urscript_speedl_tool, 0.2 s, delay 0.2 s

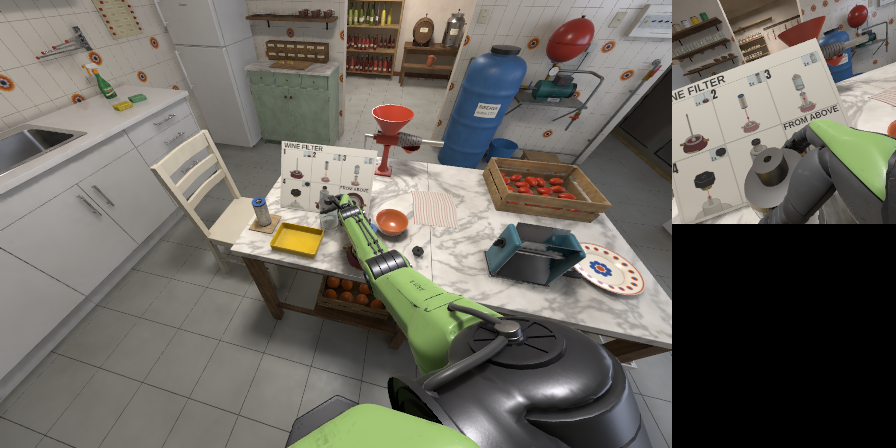R -23 647 700, -64 62 45, 58 2 81, 84, tips 16 -2 125, 24 97 127, 7 96 125, -10 43 56. Base. Camera 1566, 0 74 68, 100 0 0

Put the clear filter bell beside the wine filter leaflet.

speedl(in_tool([0.000, -0.001, -0.052, -0.04, 0.00, 0.03]), a=5)
rq_move(5)
set_thumb([-0.001, -0.040, -0.005])
set_index([0.000, 0.035, -0.004])
set_middle([0.001, 0.042, 0.000])
set_ring([0.000, -0.010, 0.020])
set_base([0.000, 0.000, 0.00])
